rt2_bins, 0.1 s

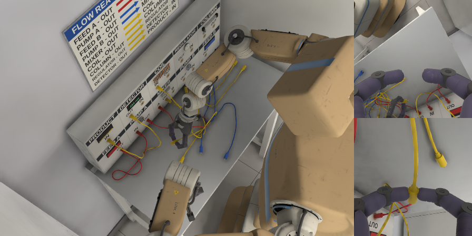R 476 -67 71, 25 39 -89, -78 63 6, 7, tips 0 -12 130, 0 12 130. L 334 181 231, 9 -11 -99, 77 64 0, 22, tips 0 20 130, 0 -19 131. Base. Camera 134 492 1390, 25 -44 -86, -93 -35 -9

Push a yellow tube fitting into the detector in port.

0 132 125 139 131 131 107 255 128 128 128 128 128 128 128 128 128 128 128 128 210 128 128 128 128 128 128 128 128 128
